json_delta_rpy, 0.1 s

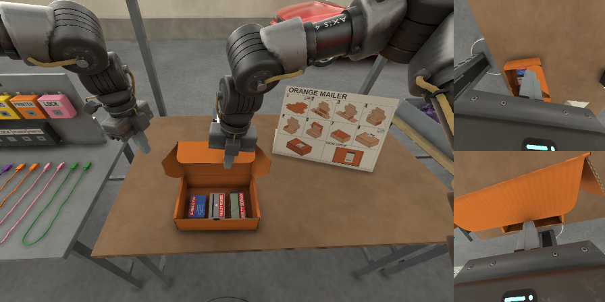R 471 -40 231, 2 11 -99, -11 -99 -11, 0. L 527 189 255, -2 -10 -100, 90 -43 2, 0. Base. Camera 133 -4 614, 71 -7 -70, -9 -100 0

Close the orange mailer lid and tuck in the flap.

{"right": {"position": {"x": -6.3, "y": -26.1, "z": 3.6}, "rotation": {"roll": 4.5, "pitch": -0.8, "yaw": -1.6}, "grip": 0.36}, "left": {"position": {"x": 1.7, "y": -0.5, "z": -5.1}, "rotation": {"roll": -1.0, "pitch": 0.2, "yaw": 4.5}}}
